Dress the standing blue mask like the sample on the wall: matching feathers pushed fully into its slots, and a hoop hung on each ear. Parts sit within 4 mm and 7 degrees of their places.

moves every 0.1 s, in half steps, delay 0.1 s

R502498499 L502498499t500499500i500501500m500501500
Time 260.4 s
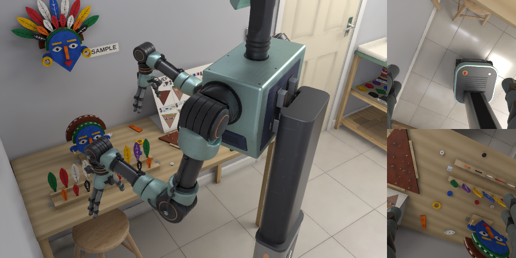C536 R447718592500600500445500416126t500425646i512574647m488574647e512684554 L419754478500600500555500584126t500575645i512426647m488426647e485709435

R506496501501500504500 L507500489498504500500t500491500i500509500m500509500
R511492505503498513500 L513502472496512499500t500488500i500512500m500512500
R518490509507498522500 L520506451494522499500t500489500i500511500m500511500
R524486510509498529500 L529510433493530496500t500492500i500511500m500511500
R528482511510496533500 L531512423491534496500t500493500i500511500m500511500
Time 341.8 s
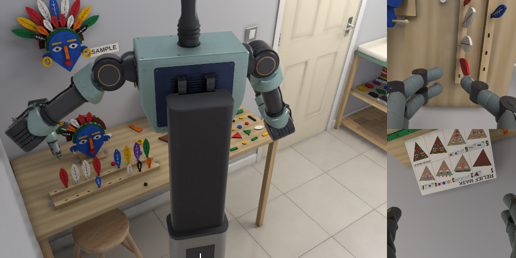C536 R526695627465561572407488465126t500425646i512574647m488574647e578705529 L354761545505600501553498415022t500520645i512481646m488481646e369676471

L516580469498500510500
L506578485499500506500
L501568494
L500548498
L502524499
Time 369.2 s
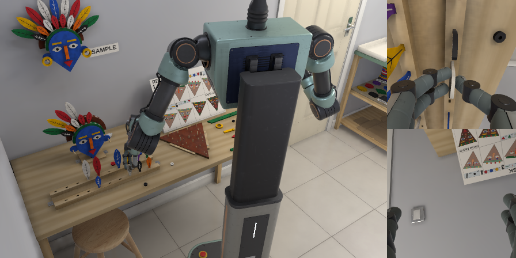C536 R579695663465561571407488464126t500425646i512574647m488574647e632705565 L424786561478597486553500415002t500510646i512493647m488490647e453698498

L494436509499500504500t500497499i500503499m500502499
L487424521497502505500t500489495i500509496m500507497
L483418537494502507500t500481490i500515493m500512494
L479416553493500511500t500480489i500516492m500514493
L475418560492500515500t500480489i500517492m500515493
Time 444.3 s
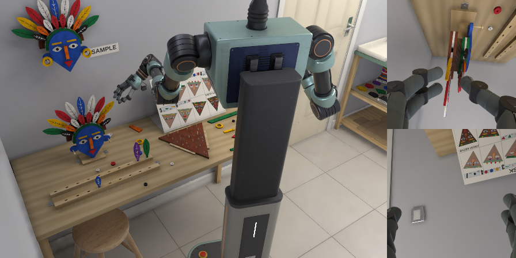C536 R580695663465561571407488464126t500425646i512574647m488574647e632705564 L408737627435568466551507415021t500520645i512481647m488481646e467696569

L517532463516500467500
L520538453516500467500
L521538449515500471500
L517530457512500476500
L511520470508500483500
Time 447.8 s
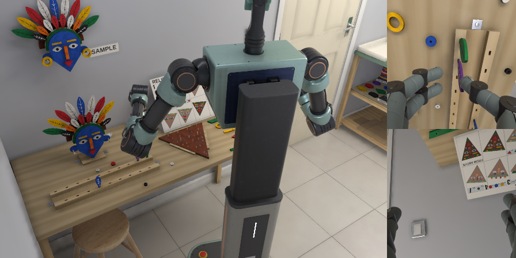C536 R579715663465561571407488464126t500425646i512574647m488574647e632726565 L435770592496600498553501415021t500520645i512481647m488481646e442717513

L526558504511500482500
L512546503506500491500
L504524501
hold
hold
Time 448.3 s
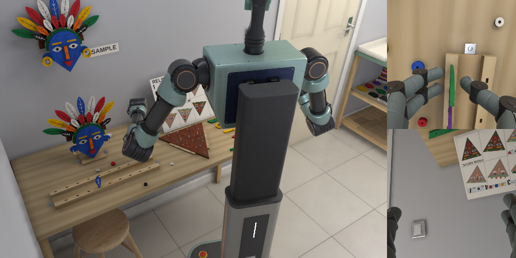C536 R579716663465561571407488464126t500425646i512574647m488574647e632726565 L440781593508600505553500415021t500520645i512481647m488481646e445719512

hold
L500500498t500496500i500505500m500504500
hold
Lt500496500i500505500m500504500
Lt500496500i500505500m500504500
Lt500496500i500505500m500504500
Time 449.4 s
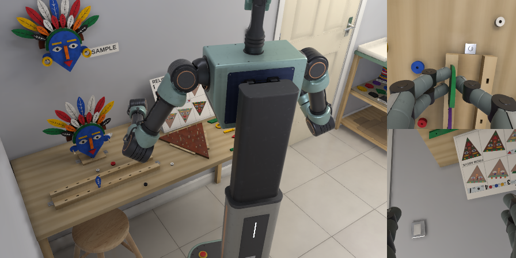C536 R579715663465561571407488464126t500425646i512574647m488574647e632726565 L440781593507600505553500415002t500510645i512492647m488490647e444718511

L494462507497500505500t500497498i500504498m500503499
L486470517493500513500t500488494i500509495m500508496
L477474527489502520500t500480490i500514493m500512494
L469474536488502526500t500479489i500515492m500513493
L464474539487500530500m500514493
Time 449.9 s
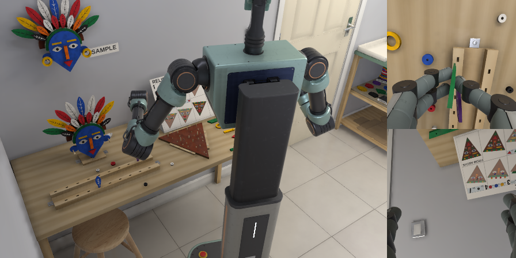C536 R579715663465561571407488464126t500425646i512574647m488574647e632726565 L437773597499600500553501415000t500509645i512494646m488492646e446720517

L464476537485500529500t500481490
L464478539484502531500
L464478539484502531500
L461478540484500531500
L459478542484500531500
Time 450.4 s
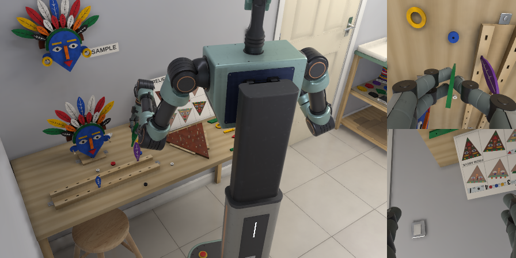C536 R579715663465561571407488464126t500425646i512574647m488574647e632726565 L425766608471595486551503414000t500509644i512494646m488492646e459725542

L463474541484502531500
L466468537482502533500
L469466536481502535500
L471466536483502535500
L470466538483502535500
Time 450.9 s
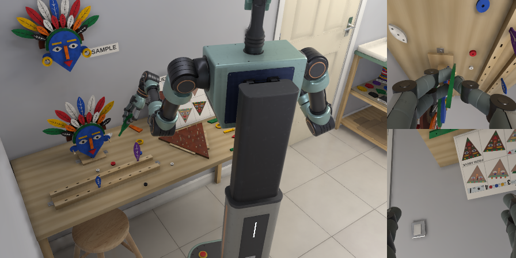C536 R579716663465561571407488464126t500425646i512574647m488574647e632726564 L415759618445579472550503413000t500509644i512494646m488492646e467722560

L469470536484504533500
L467472533484502531500
L468476529485502529500
L472482520489502522500
L481492510495502513500
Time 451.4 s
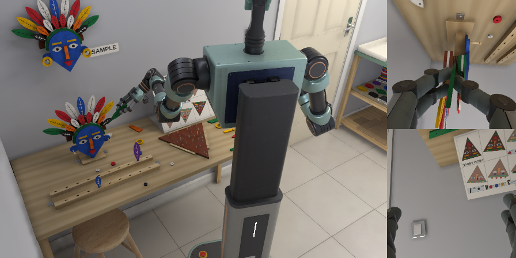C536 R580716663465561571407488464126t500425646i512574647m488574647e632726564 L406751627426555462547504412000t500509644i512494646m488492646e470715573

L489496502498502508500
L497498497
hold
hold
hold
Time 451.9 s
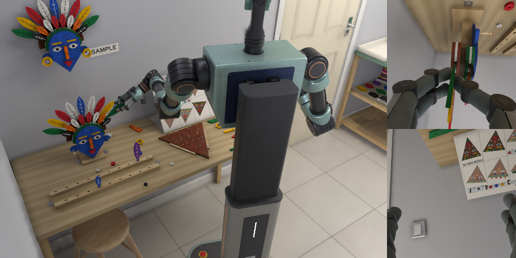C536 R580715663465561571407488464126t500425646i512574647m488574647e632726564 L404750628423551462546504411000t500509644i512494646m488492646e470714574

L499498498505494503500
L499496496511492505500
L497498495509494504500
L497500495
L495500495
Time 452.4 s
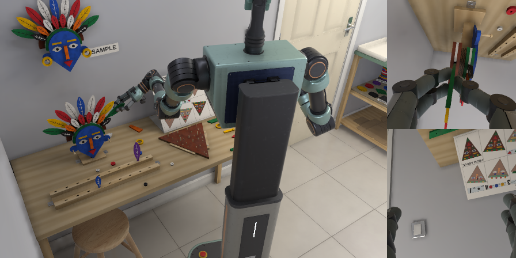C536 R580715663465561571407488464126t500425646i512574647m488574647e632726564 L403751628423551462550510414000t500509644i512494646m488492646e470714574

L495500495
L495502495
L497502495
L496502493
L494502492
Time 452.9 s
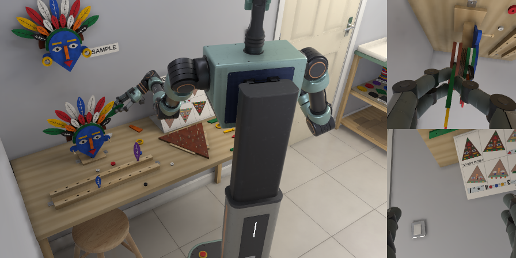C536 R580716663465561571407488464126t500425646i512574647m488574647e632726564 L402751627423551462550510414000t500509644i512494646m488492646e469715573

hold
hold
hold
L492504492
L482508488
L479510485
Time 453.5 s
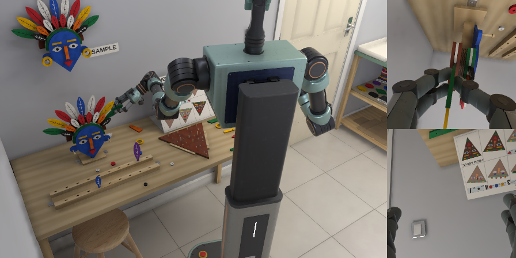C536 R580716663465561571407488464126t500425646i512574647m488574647e632726564 L400752626423551462550510414000t500509644i512494646m488492646e467715572

L482506488
L492504492
L497500495
hold
hold
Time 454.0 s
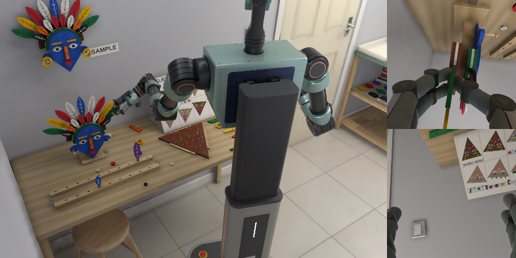C536 R580716663465561571407488464126t500425646i512574647m488574647e632726564 L398754625423551462550510414000t500509644i512494646m488492646e466715571

Lt500486493i500512494m500511495
L499498498t500495498i500504498m500504498
Lt500501500i500499500m500499500
L500498498t500502500i500498500m500498500
Lt500503500i500497500m500497500
L502496499t500504500i500496500m500496500
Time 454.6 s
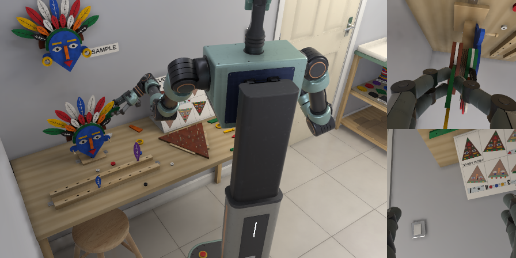C536 R580716663465561571407488464126t500425646i512574647m488574647e632726564 L398754625423551462550510414002t500511645i512492647m488490646e466715571

L513490505t500510500i500489500m500491500
L524488512502498499500t500508500
L527496517505494495500i500493500
L525512514511492490500t500502501
L518524512515488487500
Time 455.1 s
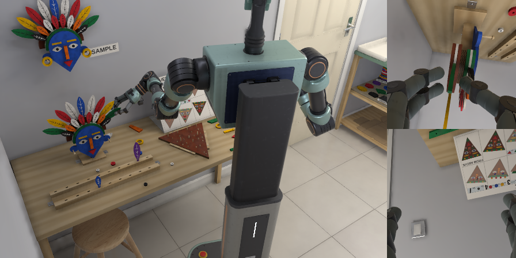C536 R580715663465561571407488464126t500425646i512574647m488574647e632726564 L402753628425554461552511416021t500520645i512482647m488482646e468713574

L510532509516488485500
L505530505514490485500
L504522501513492489500
L502510499508494494500
L502502499
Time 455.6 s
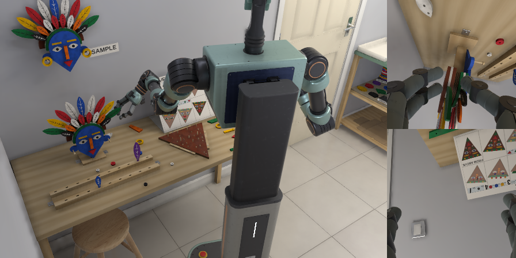C536 R579715663465561571407488464126t500425646i512574647m488574647e632726564 L405761630436567462561515423022t500520646i512481647m488481646e466711576

hold
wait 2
Li500499500m500499501
Lt500508503i500492503m500492503
Lt500525505i500474505m500475505
Lt500541503i500461503m500457502
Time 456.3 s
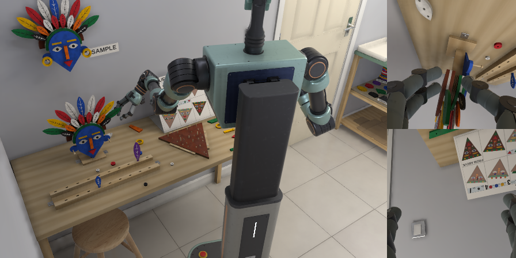C536 R580716663465561571407488464126t500425646i512574647m488574647e632726564 L405761630436567462562515423038t500529649i512473650m488473649e466711577

Lt500546497i500454497m500455498
Lt500532495i500466495m500467495
Lt500519495
hold
hold
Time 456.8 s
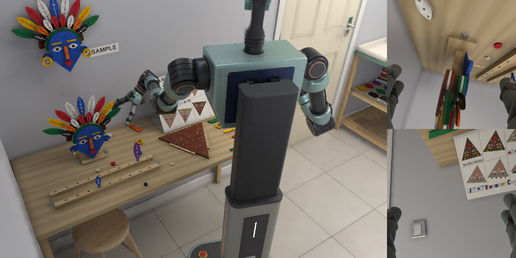C536 R580716663465561571407488464126t500425646i512574647m488574647e632726564 L405761630436567462562515423126t500575646i512427647m488427647e466711577

L503502497502498499500t500496500i500504500m500504500
L505508497505496495500t500487500i500512500m500512500
L509512498508494494500
L511516498510492492500t500490499i500510499m500511499
L513520497513490489500t500493499i500510499m500511499
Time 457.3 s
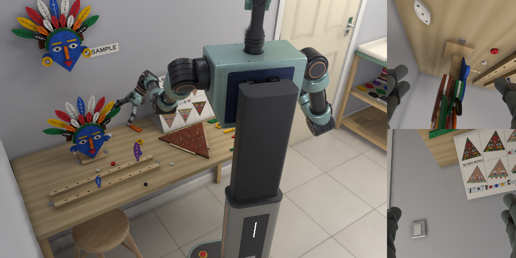C536 R579716663465561571407488464126t500425646i512574647m488574647e632726564 L407764630441572463566516426107t500563646i512439647m488439647e466711576

L513520497513488489500t500494500i500511500m500511500
L513520497513488489500t500494500i500512500m500512500
L513520499511488488500t500493500i500512498m500513496
L513522497513488489500t500492500i500512495m500512493
L515522497513488487500t500492500i500512488m500513486
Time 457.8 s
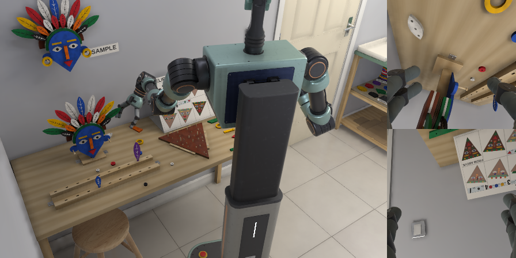C536 R579716663465561571407488464126t500425646i512574647m488574647e632726564 L411770630453581466575517436078t500553645i512457645m488459643e464711575

L515524497513488487500t500491499i500511486m500505493
L515522499515488487500t500491495i500504493m500504493
L513522497515488487500t500491492i500502495m500502496
L513522497513488487500t500490488i500501498
L515524496513488489500t500495493
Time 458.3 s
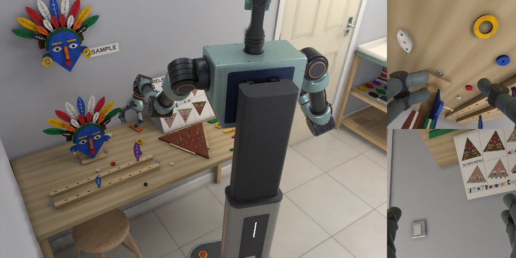C536 R580716663465561571407488464126t500425646i512574647m488574647e632726564 L414777630465589472583515446056t500540640i512467633m488467632e462712573

L515524497513488489500t500497494
L515524497515488487500t500498496
L515524497515488487500t500498501i500501500m500502500
L515524496513488487500t500495502i500504499m500505499
L515524497513488487500t500499499i500499500m500499500
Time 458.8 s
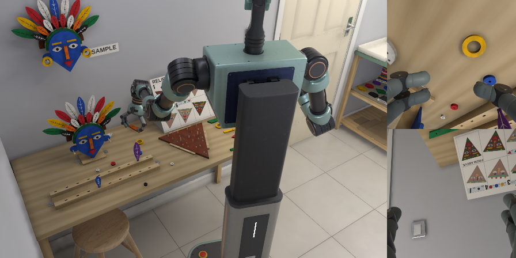C536 R579715663465561571407488464126t500425646i512574647m488574647e632726564 L419785630480596481590511459047t500534633i512469631m488469631e459715568

L515524497513488487500t500500497i500499500m500498500
L515526497513488487500
L515524497515488487500m500499500
L515526496515488489500
L515524497513488489500
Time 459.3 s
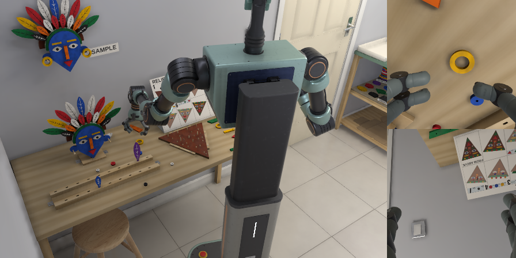C536 R579716663465561571407488464126t500425646i512574647m488574647e632726564 L423792630492599492595505470048t500533630i512468631m488468631e458717563

L513524497513488489500
L511520498511492490500
L509518498508494492500
L505516497
L503516497502498499500
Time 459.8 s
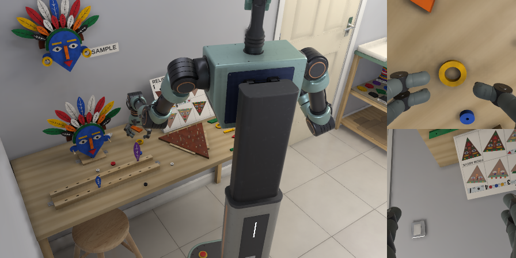C536 R579715663465561571407488464126t500425646i512574647m488574647e632726564 L426798630500600500597500477048t500533630i512468631m488468631e457718560

L502508499
hold
hold
hold
L501510496
L503520497
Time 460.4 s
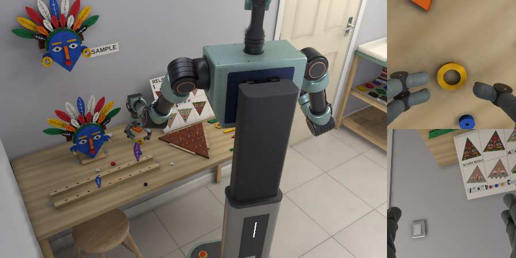C536 R579715663465561571407488464126t500425646i512574647m488574647e632726564 L426800630500600500597500478048t500533630i512468631m488468631e457718561

L502522499
L500520498
L500514498
L500508498
hold
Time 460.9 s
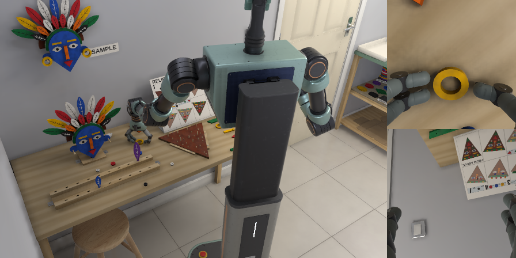C536 R579716663465561571407488464126t500425646i512574647m488574647e632726564 L426805630500600500597500478048t500533630i512468631m488468631e458717563

hold
hold
Lt500495499i500505499m500505499
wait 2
Lt500494500i500505500m500505500
Li500505500m500505500
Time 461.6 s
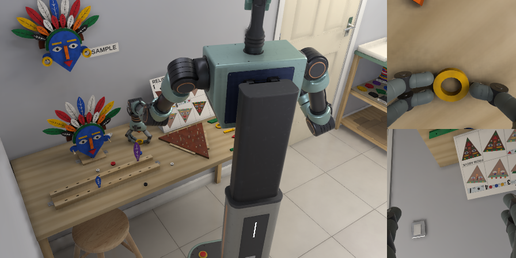C536 R579716663465561571407488464126t500425646i512574647m488574647e632726564 L426805630500600500597500478038t500528629i512473630m488473630e458717563

Lt500496500m500505500
Lt500501500i500501500m500501500
Lt500499498i500502499m500501499
Lt500497498i500503499m500502499
Lt500497498i500502499
L500488498t500497499i500503499m500503499
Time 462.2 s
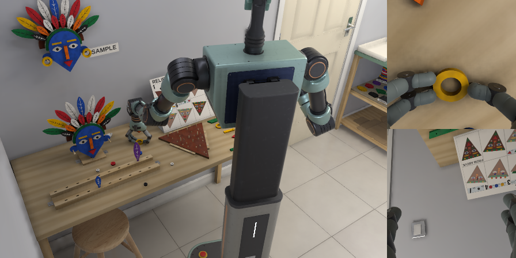C536 R579716663465561571407488464126t500425646i512574647m488574647e632726564 L426805630500600500597500478035t500527629i512475630m488475630e458717563

L500472498
L497460495504498499500t500497499
L494450492513492497500t500496499i500503499m500504499
L487452485521488497500t500495499i500504499
L477460476528484496500
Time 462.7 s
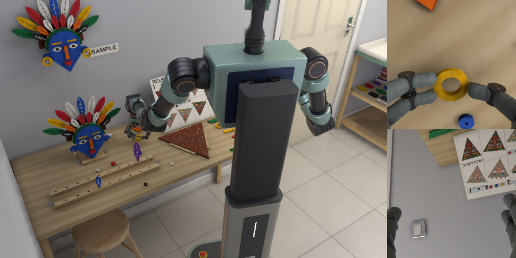C536 R580716663465561571407488464126t500425646i512574647m488574647e632726565 L425795629501600509598501483034t500527629i512476630m488475630e455720552

L470468470532482497500t500494498m500505499
L468468463535482498500i500504499
L469468458535486500500
L471466450537486501500
L478466447537488501500
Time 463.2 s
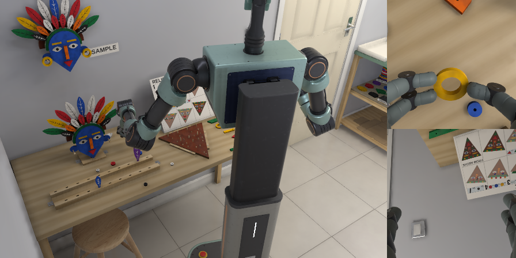C536 R579715663465561571407488464126t500425646i512574647m488574647e632726565 L417787620498592538600503498034t500526630i512476630m488476631e443719523

L488470446533490500500
L494476447532492497500
L497484452530492497500
L493490453528490496500
L487496454528488496500
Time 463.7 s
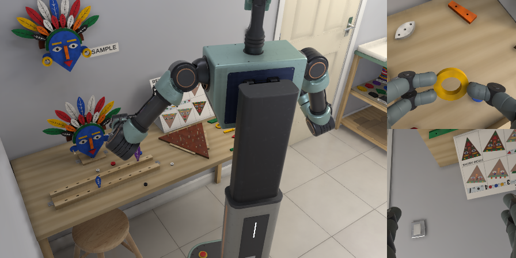C536 R579715663465561571407488464126t500425646i512574647m488574647e632726565 L414781607495578562600501508034t500526630i512476631m488475631e433704500

L476500453528486496500
L463502448527484498500
L449502447529480501500
L439504444528478503500
L430504440525478506500
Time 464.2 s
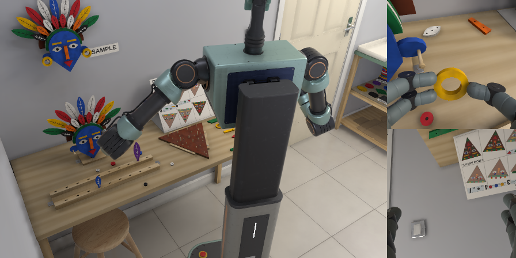C536 R579715663465561571407488464126t500425646i512574647m488574647e632726565 L403782594484561578597496523034t500526630i512476631m488475631e430696490

L421502434525476508500
L416500430526476510500
L416498430524476512500
L416496430523478514500
L414496432523478516500
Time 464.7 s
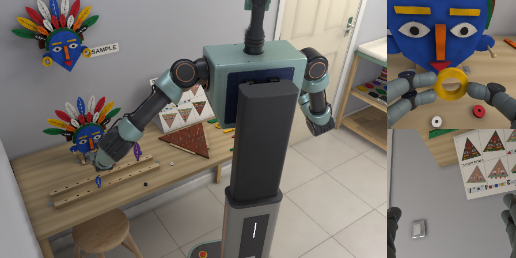C536 R579715663465561571407488464126t500425646i512574647m488574647e632726565 L383781579465543583592497540034t500526630i512476631m488475631e432696487

L419498445519480515500
L427498470516482512500
L439500496512488509500
L458500521507494506500
L475498525
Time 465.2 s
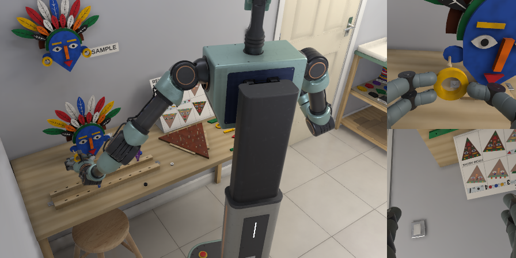C536 R579715663465561571407488464126t500425646i512574647m488574647e632726565 L362781571450526582585500552034t500526630i512476631m488475631e436706496

L491498512
L500498502
hold
hold
hold
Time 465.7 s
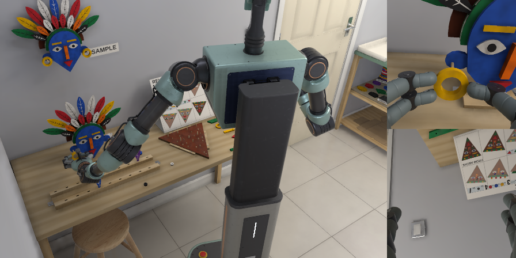C536 R579715663465561571407488464126t500425646i512574647m488574647e632726565 L361781573449526582585500553034t500526630i512476631m488476631e436707498

hold
hold
L502496500
Lm500505497
hold
hold
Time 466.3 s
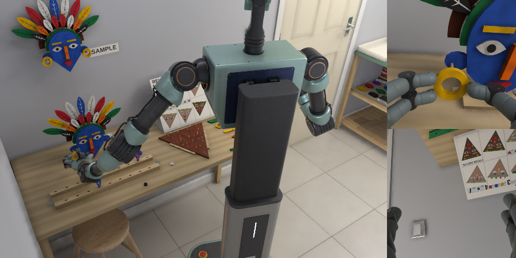C536 R579715663465561571407488464126t500425646i512574647m488574647e632726565 L361781573449526582585500553034t500526630i512476631m488475631e436706498

L493498511500506500500
L487500521500512500500
L485500527
L486500523500504500500
L489502520
